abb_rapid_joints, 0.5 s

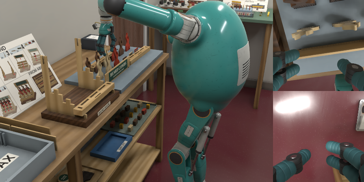R joints -3 59 -74 90 7 -31 -15, 12 -390 490, 0 -2 -100, 0 100 -2, 21, tips 0 -20 146, 12 18 146, -12 18 146. L joints 114 81 -101 114 -71 77 -42, 403 275 1038, 1 0 -100, -4 -100 0, 53, tips 0 36 145, 12 -35 147, -12 -35 146. Torso joints 487. Base. Camera -600 1567 1586, 49 -76 -43, -84 -54 -1
T_ROB_R: MoveAbsJ [-3.1,59.5,-74.0,90.3,7.2,-31.4,-15.2], vmax, fine, tool0;
T_ROB_R: g_MoveTo 21.0;
T_ROB_R: Set_thumb [0.0,-19.6,145.7];
T_ROB_R: Set_index [11.5,18.4,146.5];
T_ROB_R: Set_middle [-11.5,18.4,146.5];
T_ROB_L: MoveAbsJ [113.7,81.4,-101.5,114.5,-71.3,77.2,-41.6], vmax, fine, tool0;
T_ROB_L: g_MoveTo 53.3;
T_ROB_L: Set_thumb [0.0,35.7,144.9];
T_ROB_L: Set_index [11.5,-34.7,146.6];
T_ROB_L: Set_middle [-11.5,-34.7,146.3];
Set_torso [486.8];
Set_base [0.0,0.0,0.0];

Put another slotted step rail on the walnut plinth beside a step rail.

T_ROB_R: MoveAbsJ [-3.1,59.4,-74.0,90.2,7.2,-31.4,-15.2], vmax, fine, tool0;
T_ROB_R: g_MoveTo 21.2;
T_ROB_R: Set_index [11.5,18.3,146.4];
T_ROB_R: Set_middle [-11.5,18.3,146.4];
T_ROB_L: MoveAbsJ [112.2,68.4,-99.2,103.5,-70.3,76.8,-61.7], vmax, fine, tool0;
T_ROB_L: g_MoveTo 53.8;
T_ROB_L: Set_thumb [0.0,36.0,144.9];
T_ROB_L: Set_index [11.5,-35.1,146.6];
T_ROB_L: Set_middle [-11.5,-34.4,146.3];
Set_base [0.1,-0.1,0.0];
